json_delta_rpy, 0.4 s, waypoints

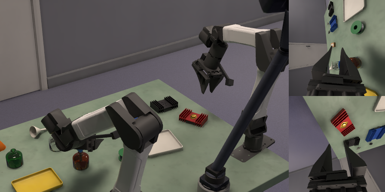R 307 -330 123, 30 11 -95, 18 97 17, 40. L 336 175 134, 45 -78 -45, -33 32 -89, 28. Camera -668 960 1005, 62 -61 -50, -69 -72 2

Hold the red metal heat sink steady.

{"right": {"position": {"x": 7.3, "y": -6.1, "z": 1.0}, "rotation": {"roll": 8.3, "pitch": 11.7, "yaw": -11.6}}, "left": {"position": {"x": 14.8, "y": -78.4, "z": -1.8}, "rotation": {"roll": 12.8, "pitch": -8.6, "yaw": -19.7}}}
